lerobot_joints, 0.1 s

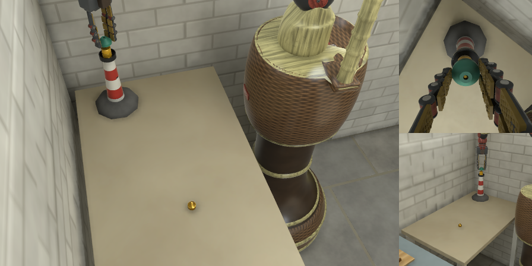R joints 12 31 9 90 0 50 -144, 657 -130 298, 0 0 -100, -75 -66 0, 41. Torso joints 321. Camera 575 983 1086, -13 -64 -76, -98 20 1
{"j1.pos": 11.8, "j2.pos": 30.9, "j3.pos": 9.0, "j4.pos": 89.6, "j5.pos": 0.1, "j6.pos": 50.5, "j7.pos": -143.5, "grip.pos": 31, "t1.pos": 321.4}

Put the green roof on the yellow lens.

{"j1.pos": 11.8, "j2.pos": 31.5, "j3.pos": 9.7, "j4.pos": 89.8, "j5.pos": 0.1, "j6.pos": 48.9, "j7.pos": -143.5, "grip.pos": 25, "t1.pos": 321.3}
